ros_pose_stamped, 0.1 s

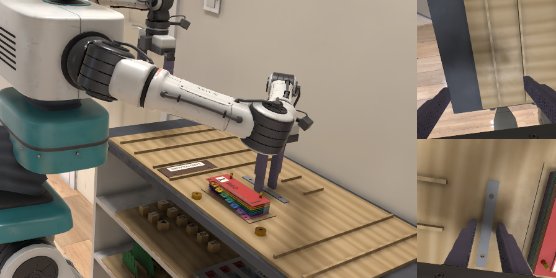R 501 -245 821, 0 1 -100, -100 -1 0, 35. L 410 179 953, 0 0 -100, 0 -100 0, 128. Base. Camera -401 -1131 1399, 58 73 -35, 80 -58 11
right_pose: {position: {x: 0.5005, y: -0.2446, z: 0.8211}, orientation: {x: -0.711, y: 0.703, z: 0.001, w: 0.003}}
right_gripper: {position: 0.0354}
left_pose: {position: {x: 0.4101, y: 0.1792, z: 0.9528}, orientation: {x: 1.000, y: 0.001, z: 0.000, w: 0.000}}
left_gripper: {position: 0.1280}
base: {forward: 0.0000, left: 0.0000, turn_left: 0.000}

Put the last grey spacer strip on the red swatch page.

right_pose: {position: {x: 0.5004, y: -0.2447, z: 0.8212}, orientation: {x: -0.711, y: 0.703, z: 0.001, w: 0.003}}
right_gripper: {position: 0.0124}
